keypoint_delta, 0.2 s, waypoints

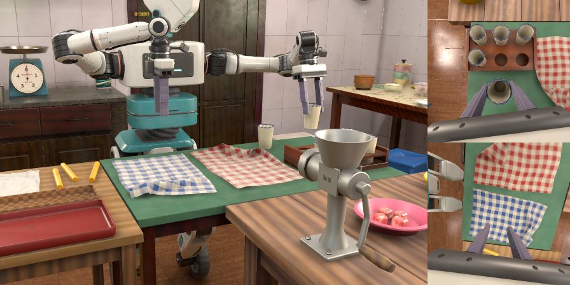R -164 277 1392, 0 100 0, 39 0 -92, 50. L 370 314 1610, 12 97 -20, -84 -1 -55, 61. Base. Camera 1240, 0 26 96, 100 -1 0

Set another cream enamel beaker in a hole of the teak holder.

R500500500500501500500501501 L531507419513499504495498493 B500500500
